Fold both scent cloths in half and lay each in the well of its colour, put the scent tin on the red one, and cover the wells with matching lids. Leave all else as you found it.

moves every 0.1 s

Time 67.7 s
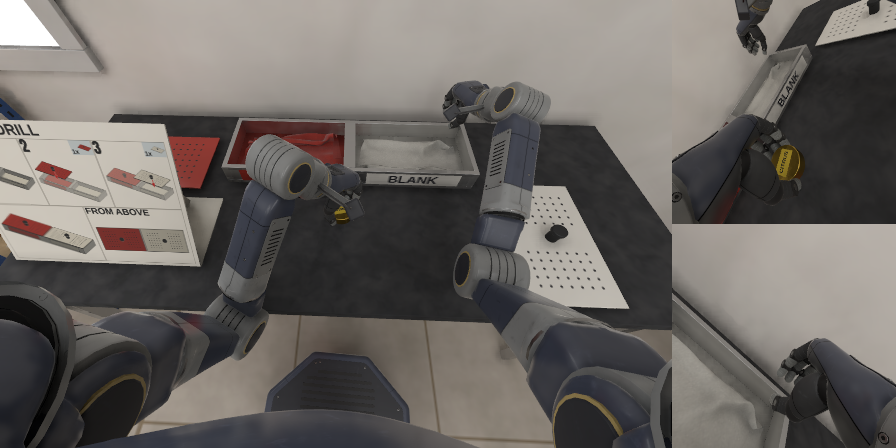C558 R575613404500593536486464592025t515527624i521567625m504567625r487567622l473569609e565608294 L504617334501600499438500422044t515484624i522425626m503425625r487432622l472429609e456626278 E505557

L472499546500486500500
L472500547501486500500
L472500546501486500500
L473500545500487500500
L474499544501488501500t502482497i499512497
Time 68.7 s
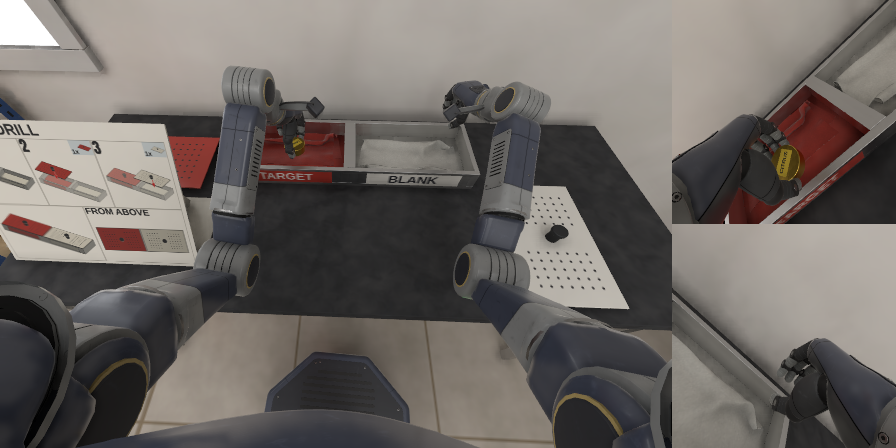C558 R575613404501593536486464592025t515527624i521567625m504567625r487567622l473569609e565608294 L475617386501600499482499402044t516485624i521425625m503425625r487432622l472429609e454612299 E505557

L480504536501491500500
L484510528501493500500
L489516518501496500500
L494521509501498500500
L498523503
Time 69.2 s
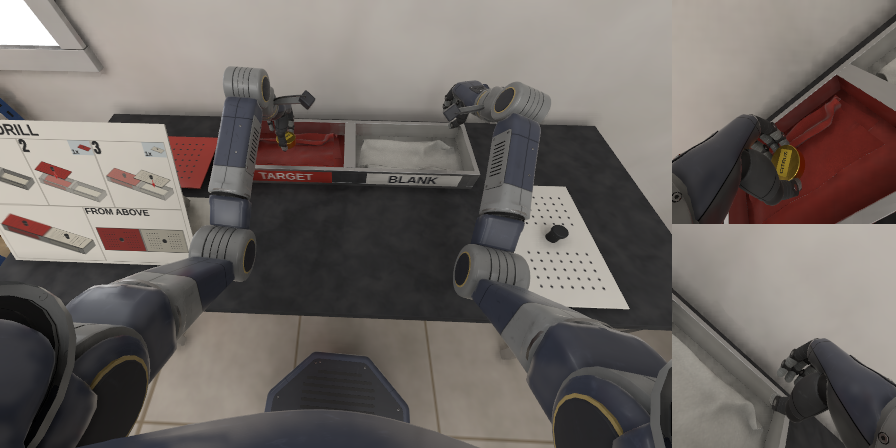C558 R575613404501593536486464592025t515527624i521567625m504567625r487567622l473569609e565608293 L468625397502600499491499400044t516485624i521425625m503425625r487432622l472429609e453608304 E505557

L500524500
L500522499
L500519498
L500510498t501481497m501506499
L500503499
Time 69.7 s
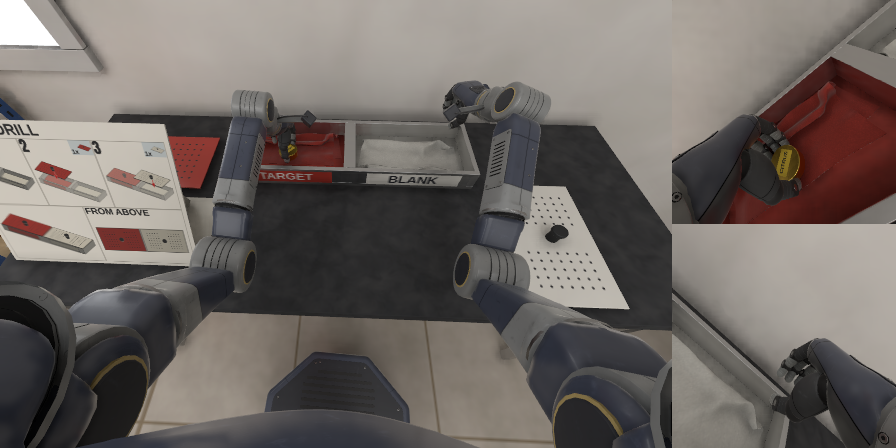C558 R575613404500593536486464592025t515527624i521567625m504567625r487567622l473569609e565608293 L468635397501600499491500400044t515485624i521425625m504425625r487432622l472429609e452612300 E505557

hold
L500499499
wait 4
L501499498
hold
L500499499
hold
Lt501483498i499510499m500505499r500499500
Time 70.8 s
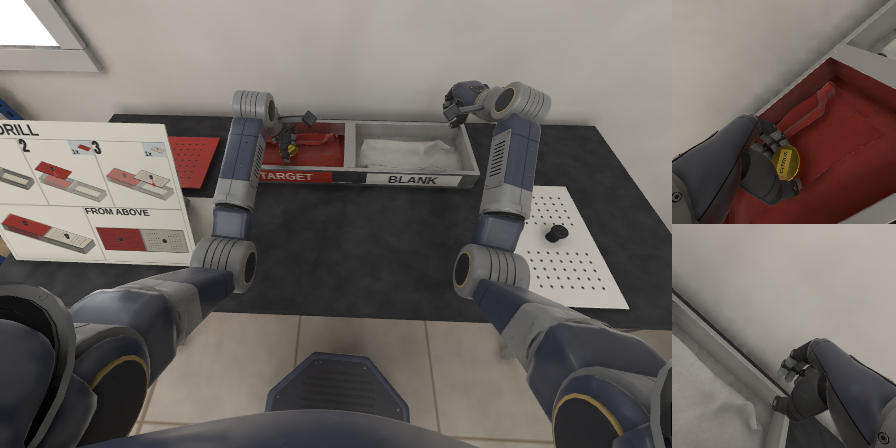C558 R575613404500593536486464592025t515527624i521567625m504567625r487567622l473569609e565608294 L468635397501600500491500400044t515485624i521425625m504425626r487432622l472429609e452612300 E505557

Lt500491499i500503500m500500499r500493500l500494501
Lt500501500i500495500m500494500r500487500l500487500
Lt500505500i500492500m500492500r500487500l501489500
Lt500506500i500493500m500493500r500491500l501492499
L500500499m500496500
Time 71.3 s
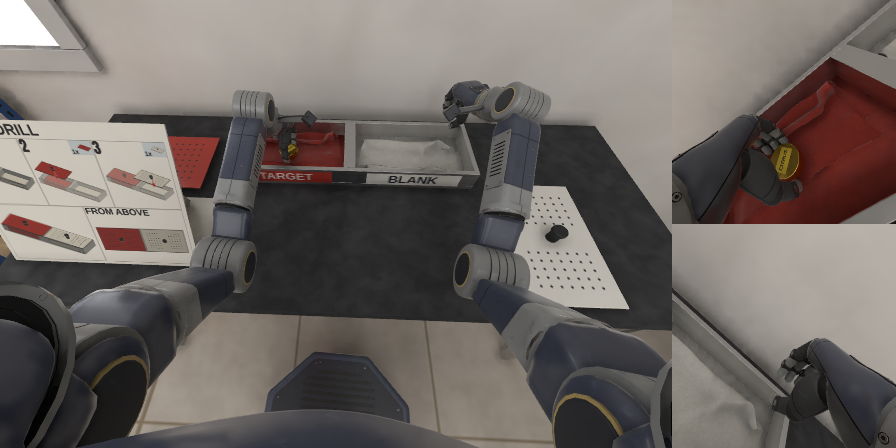C558 R575613404500593536486464592025t515527624i521567625m504567625r487567622l473569609e565608294 L468635397501600500491500400056t515488625i521417626m504417625r487418622l473417610e452612300 E505557

Li500499500m500499500
Ll500499500
L500493499i500501500
L500482499t500499500
L500470499
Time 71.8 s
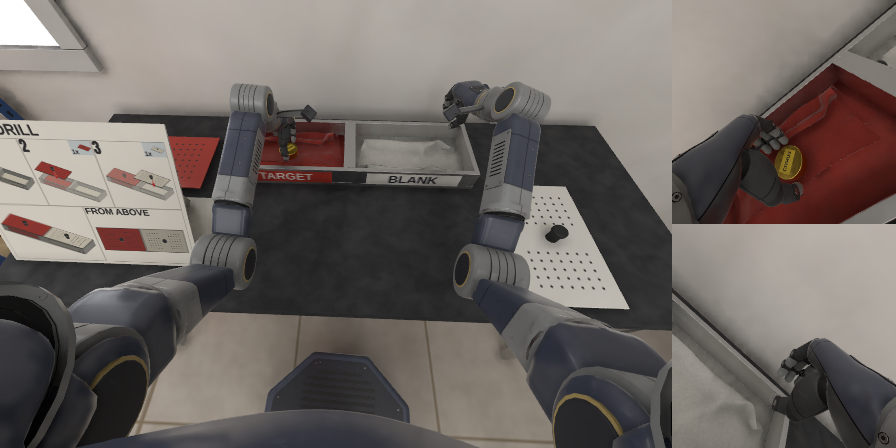C558 R575613404500593536486464592025t515527624i521567625m504567625r487567622l473569609e565608293 L469631397501600500491500400059t515490624i521417626m504416625r487416622l473414609e452611301 E505557

L500463499
R503499494499502501500t500491500i500508500m500508500r500509500l500509500 L500461499
R510499486498505501500t500489500i500511500m500511500r500511500l500511500 L500462499
R518499477497509502500 L500471498
R526498468496513502500m500504500 L500485498
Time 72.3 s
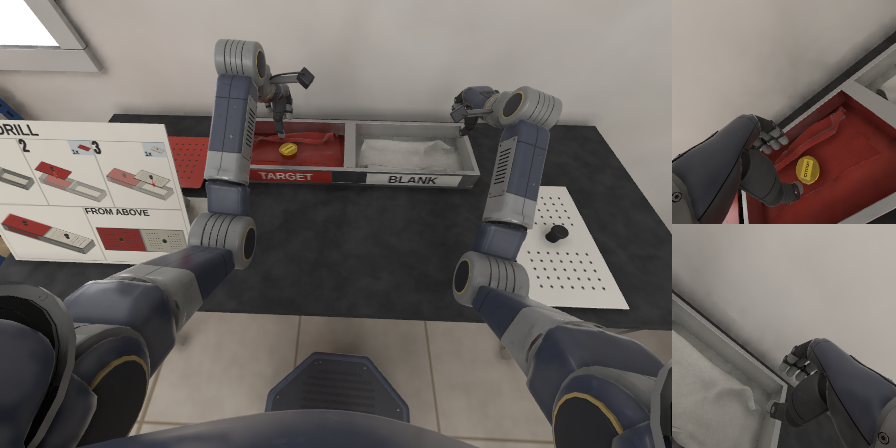C558 R581613396502594533497467594045t515517624i521577625m504577625r487577622l473579609e565611291 L469612397501600500491500400058t515489624i521417626m504416625r487416622l473414609e453604307 E505557

R531499462495516503500
R532499460494517503500
R531499460494517503500
R531500460494516503500
R530501460494516503500
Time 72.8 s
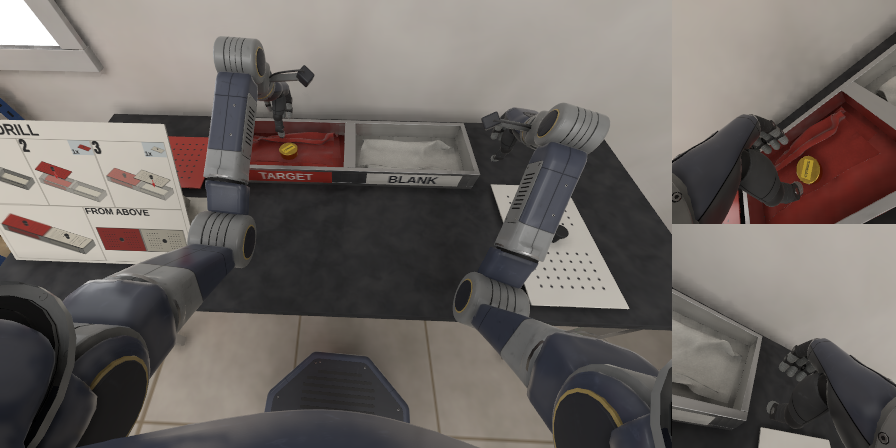C558 R598613375505597522528477593046t515516624i521578625m504577625r487578622l473579609e566617284 L469612397501600499491500400058t515489624i521417626m504416625r487416622l473414609e453603308 E505557

R530502459494517503500 L499499499
R529504458494517503500
R528505457493517503500
R527506457493517504500
R526507457494516504500
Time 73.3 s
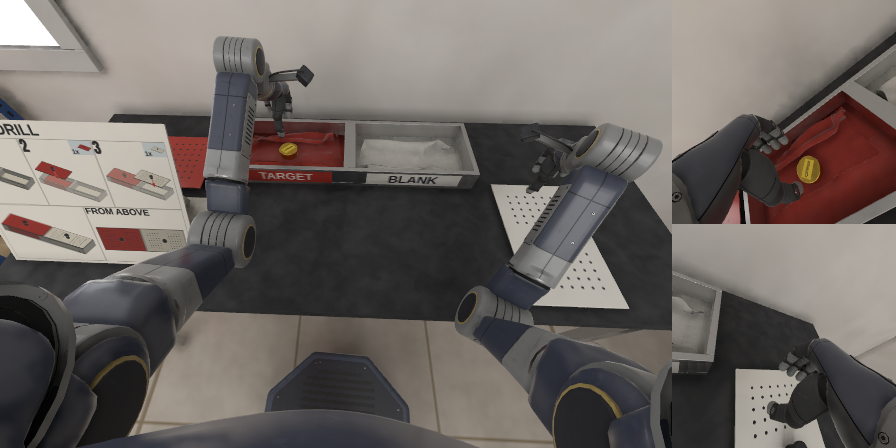C558 R614616351504599510558489581046t515516624i521578625m504577625r487578622l473579609e567620278 L468612397501600500491500400058t515489624i521417626m504416625r487416622l473414609e453603308 E505557

R525508457494516503500
R524507458494516503500
R521506462494514503500
R518506469495512502500
R512504479497508501500
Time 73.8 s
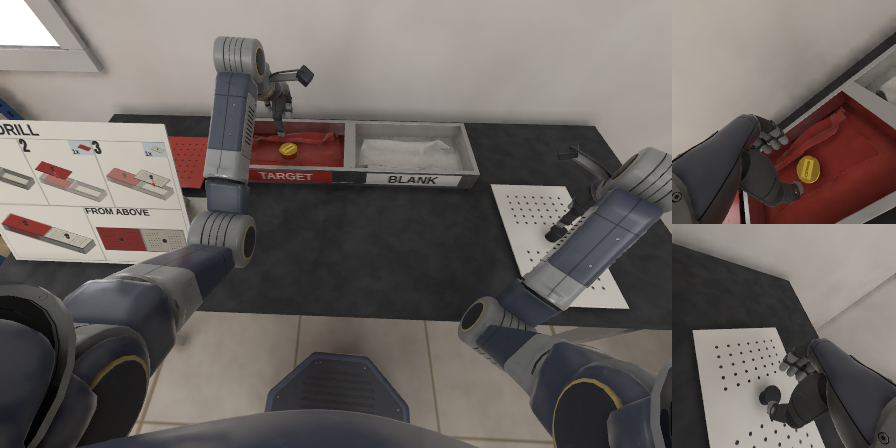C558 R625620332500600500577500564046t515516624i521578625m504577625r487578622l473579609e568622274 L468612397501600500491500400058t515489624i521417626m504416625r487416622l473414609e453603308 E505557

R505501490
hold
hold
R500511500
R500522499
